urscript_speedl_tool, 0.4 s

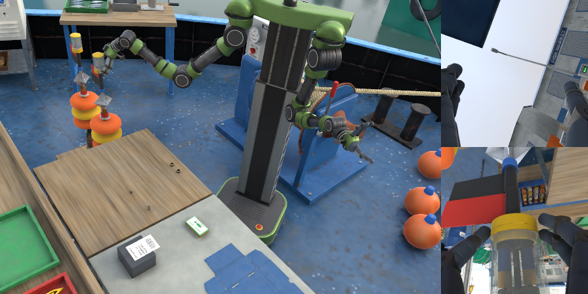R -551 1023 1856, -51 79 -34, 55 -1 -83, 61, tips 0 -40 145, 12 39 146, -12 39 147. L 687 880 1194, 25 -59 -77, 18 81 -56, 126, tips 0 75 145, 12 -74 147, -12 -74 147. Base. Camera 2178, 6 63 78, 100 -10 0

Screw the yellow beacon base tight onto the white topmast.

speedl(in_tool([0.002, -0.006, -0.002, -0.74, 0.00, -0.97]), a=5) # right
rq_move(151) # right
set_thumb([0.000, 0.012, -0.001]) # right
set_index([0.000, -0.010, -0.001]) # right
set_middle([0.000, -0.011, -0.001]) # right
speedl(in_tool([0.001, 0.000, 0.000, 0.00, 0.00, 0.00]), a=5) # left
rq_move(0) # left
set_thumb([0.000, 0.000, 0.000]) # left
set_index([0.000, 0.000, 0.000]) # left
set_middle([0.000, 0.000, 0.000]) # left
set_base([0.000, 0.000, 0.000])
